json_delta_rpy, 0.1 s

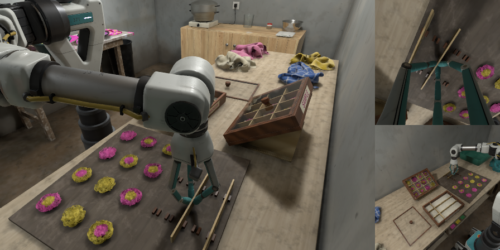R 691 -195 33, 0 0 -100, -99 -15 0, 0, tips 0 -8 199, 5 4 199, -4 4 199. Base. Camera 879 -474 472, -48 68 -56, 82 57 -1

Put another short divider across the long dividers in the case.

{"arm": {"position": {"x": 0.5, "y": -0.3, "z": 4.4}, "grip": 0.10}}
